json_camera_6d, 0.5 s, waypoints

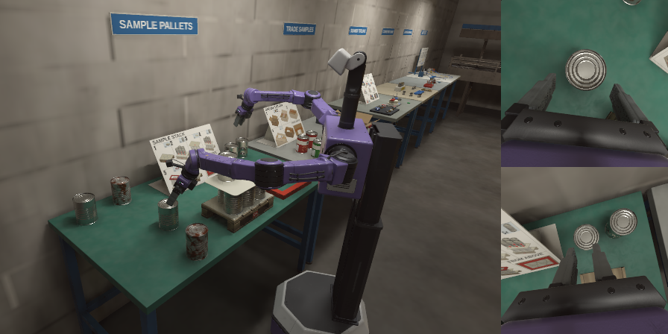R -73 -260 1916, -39 65 65, 67 -28 69, 29. L -310 121 1333, -52 73 45, 22 -40 89, 94. Base. Camera 847, 6 -90 -42
{"right": {"position": [-0.073, -0.260, 1.916], "rotation": [-0.626, -0.707, 0.329, 0.673, -0.276, 0.686], "gripper": 0.029}, "left": {"position": [-0.310, 0.121, 1.333], "rotation": [-0.828, -0.558, -0.049, 0.218, -0.402, 0.890], "gripper": 0.094}, "base": [0.000, 0.000, 0.000]}

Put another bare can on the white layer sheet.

{"right": {"position": [-0.080, -0.217, 1.939], "rotation": [-0.627, -0.705, 0.331, 0.673, -0.277, 0.686], "gripper": 0.073}, "left": {"position": [-0.310, 0.122, 1.333], "rotation": [-0.828, -0.558, -0.049, 0.218, -0.402, 0.890], "gripper": 0.094}, "base": [0.000, 0.000, 0.000]}
